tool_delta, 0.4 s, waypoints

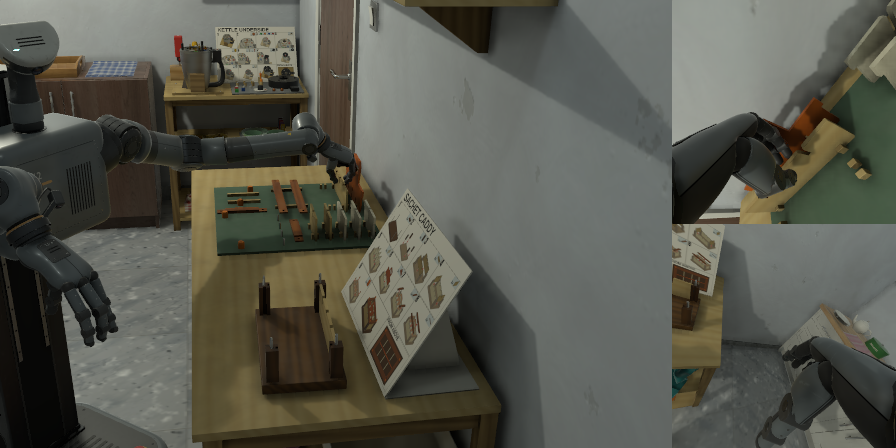R -386 606 996, 0 100 0, 87 0 -49, 96, tips 17 -13 122, 29 106 123, 6 107 125, -18 107 121. L 33 794 2149, 1 94 34, -98 7 -17, 17, tips 17 -30 123, 25 -63 124, 6 -64 125, -13 -40 66. Base. Camera 879, 1 40 92, 100 -2 0

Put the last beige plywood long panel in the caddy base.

R500500500 L500501515500500500501t500500501i500500500m500499499r500500500 B500500500
